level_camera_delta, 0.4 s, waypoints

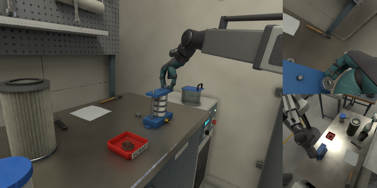R 127 158 748, 1 100 -1, -53 2 85, 36, tips 15 22 122, 24 72 123, 5 75 123, -9 31 77, -18 32 69. Base. Camera 319, 1 26 96, 100 -4 0

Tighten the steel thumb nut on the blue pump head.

R500498501500401503489t500508500i500495500m501497499r500501501l500500502 B500500501
